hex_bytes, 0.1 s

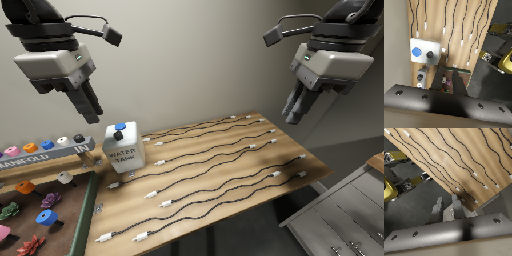R 210 158 233, -1 100 0, 26 0 97, 21. L -209 158 236, 1 100 0, 26 0 -97, 21. Base. Head 0 40. Camera 438, 0 64 77, 100 0 0

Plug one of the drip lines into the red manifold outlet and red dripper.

800800800800800800CF7800800800800800800CE88008007D7800800
